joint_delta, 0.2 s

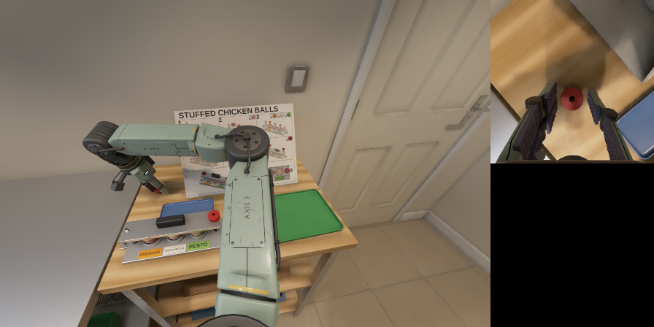R joints 18 108 -90 95 -89 96 -65, 740 218 25, 24 -20 -95, -64 -77 0, 44. Torso joints 592. Base. Camera 242 -14 476, 79 -13 -60, -17 -99 0

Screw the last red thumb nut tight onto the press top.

R523484522499517482413500 B500500500
